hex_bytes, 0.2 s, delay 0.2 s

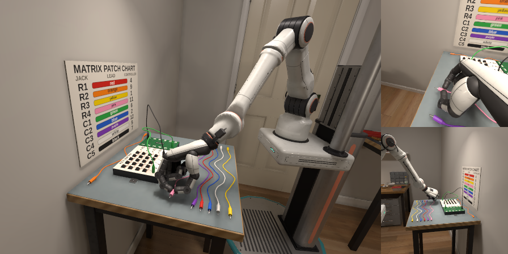R -23 390 444, -14 87 -48, -96 1 28, 0, tips 25 52 154, 27 77 156, 9 64 89, -14 60 80, -31 59 72. Base. Camera 413, 3 34 94, 100 -9 0

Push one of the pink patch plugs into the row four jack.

800800800800800800FFF800800800800800800800800800800800800800800800800800800
